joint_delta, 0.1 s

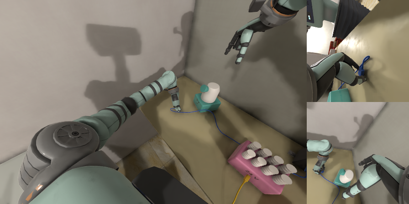R joints 107 29 -52 64 114 -104 68, 576 39 1163, -19 7 -98, 88 45 -14, 58, tips 13 -9 104, 13 87 104, 6 37 62. L joints 52 33 -24 63 129 -124 -86, 534 180 813, 24 -31 -92, 83 56 3, 11, tips 13 -23 105, 13 -56 105, 5 -37 63. Torso joints 227. Base. Head 35 42. Camera 138 49 1348, 50 43 -75, 57 -82 -8

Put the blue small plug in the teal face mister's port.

R500500500500500500500501t500500500i500500500m500500499 L495502506508496509502492t500495500i500504500m500500500 B500500500 E500500
